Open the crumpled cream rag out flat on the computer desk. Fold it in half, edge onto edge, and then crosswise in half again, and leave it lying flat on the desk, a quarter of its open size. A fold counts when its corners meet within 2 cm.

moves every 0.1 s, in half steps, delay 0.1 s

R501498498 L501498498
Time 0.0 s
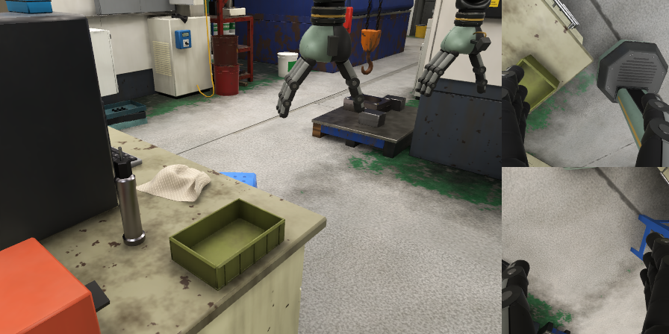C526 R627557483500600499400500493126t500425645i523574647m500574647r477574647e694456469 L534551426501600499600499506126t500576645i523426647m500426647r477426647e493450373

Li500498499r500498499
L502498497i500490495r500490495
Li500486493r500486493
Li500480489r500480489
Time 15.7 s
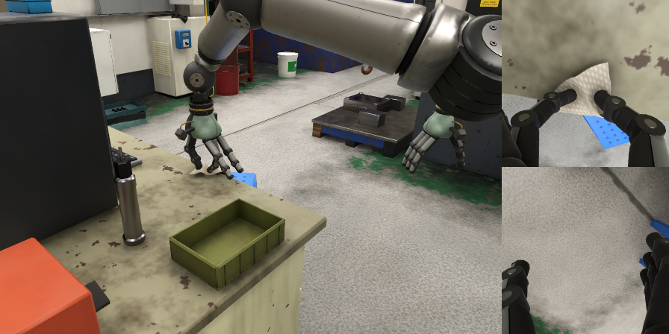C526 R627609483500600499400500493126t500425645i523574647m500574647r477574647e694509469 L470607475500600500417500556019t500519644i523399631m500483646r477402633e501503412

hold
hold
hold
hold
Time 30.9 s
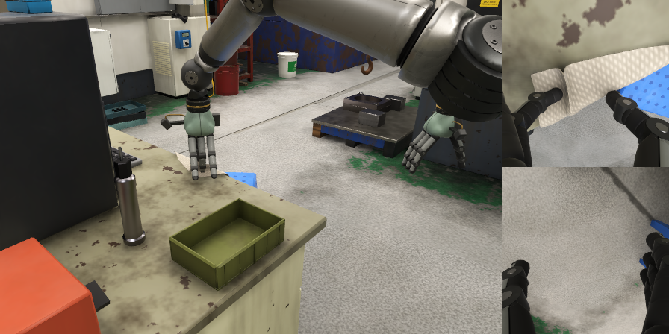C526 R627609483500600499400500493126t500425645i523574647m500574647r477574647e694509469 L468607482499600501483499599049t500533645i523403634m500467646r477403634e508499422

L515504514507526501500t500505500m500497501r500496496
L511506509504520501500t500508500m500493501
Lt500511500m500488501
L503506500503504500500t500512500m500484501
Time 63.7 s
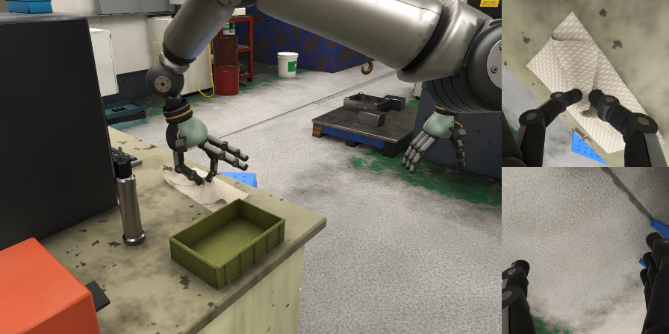C526 R627609483500600499400500493126t500425645i523574647m500574647r477574647e694509470 L473599445528596500404528505009t500514645i523398629m500488647r477398629e497493390

L497484490502532514500t500509500m500491500
L497486490502534514500m500494500
L497488490503532512500
L497490490504532511500
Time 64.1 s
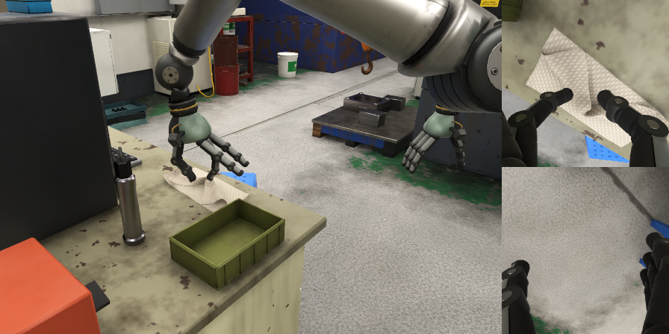C526 R627609483500600499400500493126t500425645i523574647m500574647r477574647e694509470 L472597443517598496406518528028t500523645i523398629m500478647r477397629e500487390

L499492489504534511500t500501500
L497494490507534511500
L497494490507534511500
L497494490507534511500
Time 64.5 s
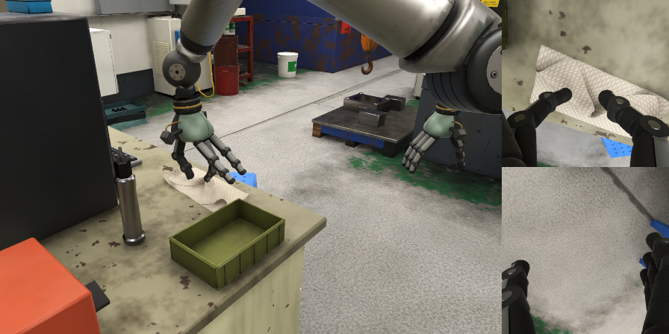C526 R627609483500600499400500493126t500425645i523574647m500574647r477574647e694509470 L471596441508600497415509551030t500524645i523398629m500477647r477397629e502483388

L497494490505532509500
L499496489504528508500
L499496492503522505500
L499496494502514504500
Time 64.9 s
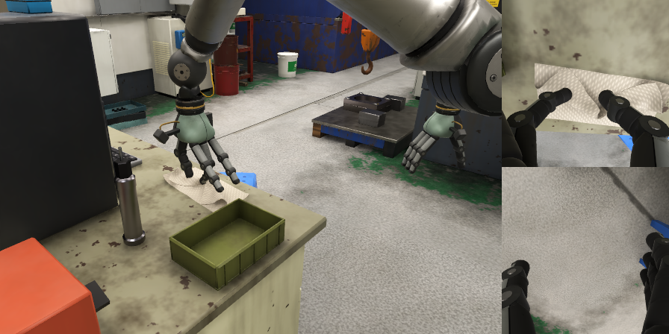C526 R627609483500600499400500493126t500425645i523574647m500574647r477574647e694509470 L470595439501600499428502569030t500524645i523397629m500477647r477397629e504479386

hold
L501498498502502501500
hold
hold
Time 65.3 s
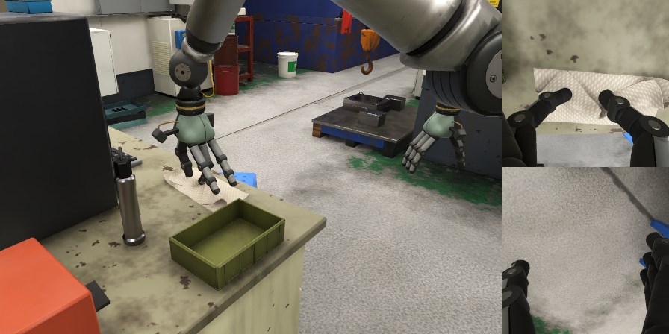C526 R627609483500600499400500493126t500425645i523574647m500574647r477574647e694509470 L470595439500600500432500573030t500524645i523398629m500477647r477397629e504478385

Lt500502500m500498500
Lt500505500m500495500
Lt500509500m500492500
Lt500511500m500489500
Lt500512500m500488500
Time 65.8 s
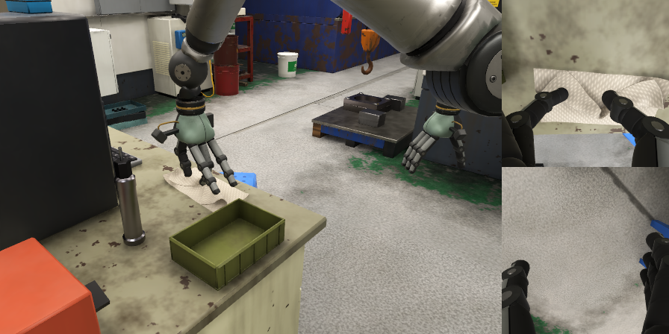C526 R627609483500600499400500493126t500425645i523574647m500574647r477574647e694509470 L470595439500600500431500573041t500530645i523397629m500471647r477397629e504478385

Lt500512500m500488500
Lt500513500m500488500
Lt500513500m500488500
Lt500513500m500488500
